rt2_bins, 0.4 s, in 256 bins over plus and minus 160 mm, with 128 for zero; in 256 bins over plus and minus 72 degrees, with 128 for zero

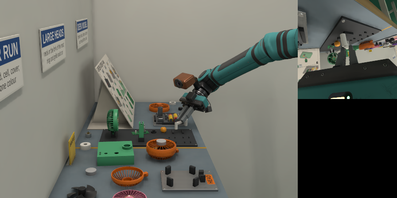R 671 -139 61, 20 78 -59, -97 25 1, 11. Base. Camera 77 1109 509, 50 -83 -26, -86 -52 1

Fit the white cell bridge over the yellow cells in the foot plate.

0 151 102 139 127 128 102 237 128 128 128
